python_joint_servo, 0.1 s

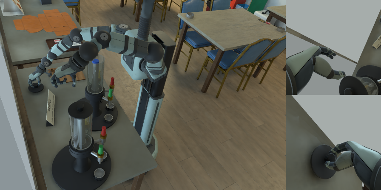R joints 87 22 1 48 -14 -4 -16, 641 -367 777, 0 2 -100, 100 0 0, 22, tips 13 22 104, 20 56 105, 6 57 105, -8 34 54. L joints 153 30 36 69 51 -46 -63, 571 274 1287, -1 0 -100, -93 37 1, 55, tips 13 -5 104, 20 -73 105, 6 -73 106, -8 -34 55. Torso joints 773. Base. Camera 727 1029 1939, -44 -60 -66, -87 47 16
right.servo_j([1.522, 0.381, 0.019, 0.842, -0.242, -0.072, -0.287])
right.gripper.move(0.022)
right.move_thumb(0.013, 0.022, 0.104)
right.move_index(0.020, 0.056, 0.105)
right.move_middle(0.006, 0.057, 0.105)
right.move_ring(-0.008, 0.034, 0.054)
left.servo_j([2.673, 0.525, 0.635, 1.210, 0.884, -0.799, -1.107])
left.gripper.move(0.055)
left.move_thumb(0.013, -0.005, 0.104)
left.move_index(0.020, -0.073, 0.105)
left.move_middle(0.006, -0.073, 0.106)
left.move_ring(-0.008, -0.034, 0.055)
torso.move(0.773)
base.move(0.000, 0.000, 0.000)

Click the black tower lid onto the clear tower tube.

right.servo_j([1.643, 0.388, -0.029, 1.000, -0.277, -0.032, -0.346])
right.gripper.move(0.007)
right.move_thumb(0.014, 0.036, 0.101)
right.move_index(0.019, 0.047, 0.103)
right.move_middle(0.005, 0.049, 0.102)
right.move_ring(-0.008, 0.034, 0.052)
left.servo_j([2.675, 0.528, 0.636, 1.214, 0.885, -0.797, -1.107])
left.gripper.move(0.056)
